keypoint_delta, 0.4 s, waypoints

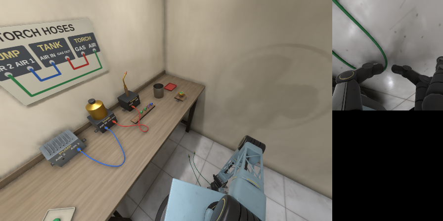R 501 1392 221, 10 99 -11, 99 -11 -4, 18, tips 0 -22 158, 30 124 157, 0 20 161, -30 124 158. Base. Head 15 45. Camera 1414, 0 71 71, 100 0 0

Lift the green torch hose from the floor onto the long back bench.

R500511500497501501506500501t500499500i500500500m500501500r500501499 B500500500
